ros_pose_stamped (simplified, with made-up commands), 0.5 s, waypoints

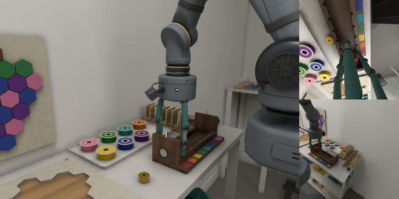R 345 130 44, 0 1 -100, -86 -50 -1, 68. Base. Camera 53 609 308, 61 -76 -23, -78 -63 0
pose: {position: {x: 0.3450, y: 0.1296, z: 0.0442}, orientation: {x: -0.867, y: 0.498, z: 0.000, w: 0.003}}
gripper: {position: 0.0677}
base: {forward: 0.0000, left: 0.0000, turn_left: 0.000}

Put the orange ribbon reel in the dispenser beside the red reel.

pose: {position: {x: 0.3449, y: 0.1296, z: 0.0501}, orientation: {x: -0.867, y: 0.498, z: 0.000, w: 0.003}}
gripper: {position: 0.0827}
